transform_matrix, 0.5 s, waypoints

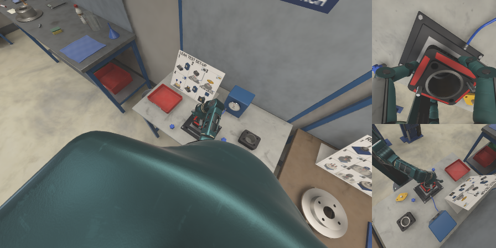R 483 163 120, -1 0 -100, -8 -100 0, 98, tips 0 -43 152, 56 32 153, -56 32 153. Base. Camera 89 36 903, 36 23 -91, 53 -85 0
matrix: 0.997 -0.079 -0.011 0.483 -0.079 -0.997 0.001 0.163 -0.011 0.000 -1.000 0.120; gripper: 0.098; thumb: 0.000 -0.043 0.152; index: 0.056 0.032 0.153; middle: -0.056 0.032 0.153
base: 0.000 0.000 0.000

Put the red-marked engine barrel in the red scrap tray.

matrix: 0.997 -0.080 -0.001 0.484 -0.080 -0.997 -0.002 0.161 -0.001 0.002 -1.000 0.211; gripper: 0.083; thumb: 0.000 -0.020 0.145; index: 0.006 0.005 0.141; middle: -0.006 0.005 0.141
